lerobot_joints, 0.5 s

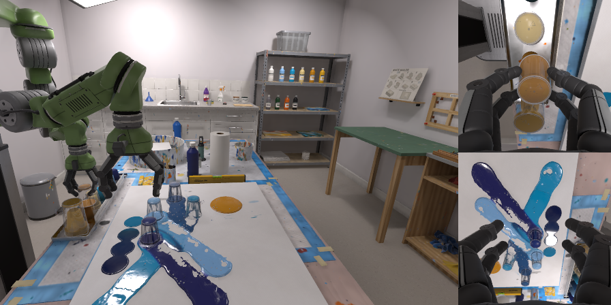R joints 25 22 57 35 117 151 -88, 560 -426 292, 0 0 -100, -100 0 0, 87, tips 19 -52 146, 18 52 146, -18 51 147, -18 -51 147. L joints -51 -24 51 80 129 135 0, 297 -70 119, 0 0 -100, 100 -1 0, 34, tips 19 24 146, 18 -26 146, -18 -24 146, -18 23 146. Torso joints 781. Base. Camera 695 -978 559, 15 94 -31, 99 -14 3
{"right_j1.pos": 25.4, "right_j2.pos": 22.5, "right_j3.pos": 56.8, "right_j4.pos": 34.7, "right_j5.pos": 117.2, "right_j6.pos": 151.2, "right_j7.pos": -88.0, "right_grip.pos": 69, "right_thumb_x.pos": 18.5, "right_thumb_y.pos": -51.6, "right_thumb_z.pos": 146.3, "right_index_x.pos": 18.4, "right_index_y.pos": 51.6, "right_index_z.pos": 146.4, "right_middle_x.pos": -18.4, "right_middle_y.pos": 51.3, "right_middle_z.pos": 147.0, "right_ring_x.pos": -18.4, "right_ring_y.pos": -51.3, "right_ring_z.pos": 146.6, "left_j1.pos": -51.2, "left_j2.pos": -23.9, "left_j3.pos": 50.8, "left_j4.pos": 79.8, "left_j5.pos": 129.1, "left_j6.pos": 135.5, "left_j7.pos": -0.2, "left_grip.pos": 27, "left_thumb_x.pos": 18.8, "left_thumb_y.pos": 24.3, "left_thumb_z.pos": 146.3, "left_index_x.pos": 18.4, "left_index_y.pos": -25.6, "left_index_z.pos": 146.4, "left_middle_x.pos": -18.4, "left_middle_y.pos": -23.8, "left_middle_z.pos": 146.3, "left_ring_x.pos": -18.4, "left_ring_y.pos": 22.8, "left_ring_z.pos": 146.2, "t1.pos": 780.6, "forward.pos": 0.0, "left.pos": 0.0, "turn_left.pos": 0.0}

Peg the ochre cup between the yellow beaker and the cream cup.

{"right_j1.pos": 25.4, "right_j2.pos": 22.4, "right_j3.pos": 56.9, "right_j4.pos": 34.8, "right_j5.pos": 117.2, "right_j6.pos": 151.2, "right_j7.pos": -88.1, "right_grip.pos": 69, "right_thumb_x.pos": 18.5, "right_thumb_y.pos": -51.8, "right_thumb_z.pos": 146.3, "right_index_x.pos": 18.4, "right_index_y.pos": 51.8, "right_index_z.pos": 146.2, "right_middle_x.pos": -18.4, "right_middle_y.pos": 51.6, "right_middle_z.pos": 146.9, "right_ring_x.pos": -18.4, "right_ring_y.pos": -51.5, "right_ring_z.pos": 146.6, "left_j1.pos": -52.3, "left_j2.pos": -21.1, "left_j3.pos": 41.2, "left_j4.pos": 79.6, "left_j5.pos": 136.8, "left_j6.pos": 124.1, "left_j7.pos": 8.4, "left_grip.pos": 15, "left_thumb_x.pos": 18.9, "left_thumb_y.pos": 16.7, "left_thumb_z.pos": 144.3, "left_index_x.pos": 17.4, "left_index_y.pos": -14.8, "left_index_z.pos": 143.5, "left_middle_x.pos": -19.4, "left_middle_y.pos": -14.7, "left_middle_z.pos": 144.2, "left_ring_x.pos": -19.4, "left_ring_y.pos": 14.2, "left_ring_z.pos": 144.3, "t1.pos": 780.6, "forward.pos": 0.1, "left.pos": 0.0, "turn_left.pos": 0.0}
